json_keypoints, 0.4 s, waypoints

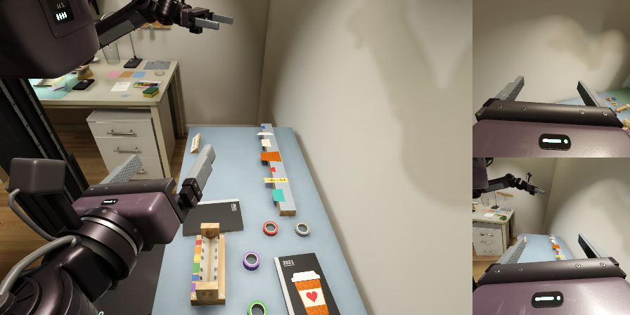R 364 -317 414, 27 96 -7, 92 -24 31, 110. L 448 292 475, 91 -40 -7, -40 -92 4, 110. Base. Camera 437 -572 628, 6 77 -63, 100 -6 3
{"right": {"points": [331.8, -431.9, 422.4, 304.5, -301.3, 393.4, 424.1, -332.0, 434.3]}, "left": {"points": [338.2, 339.5, 484.0, 422.2, 232.1, 477.8, 473.7, 351.3, 472.8]}, "base": [0.0, 0.0, 0.000]}

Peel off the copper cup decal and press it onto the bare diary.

{"right": {"points": [330.2, -436.3, 421.6, 303.0, -305.6, 393.0, 422.5, -336.5, 434.0]}, "left": {"points": [336.4, 335.0, 485.8, 420.6, 227.7, 479.4, 471.9, 347.1, 474.8]}, "base": [-8.7, -54.9, -0.182]}
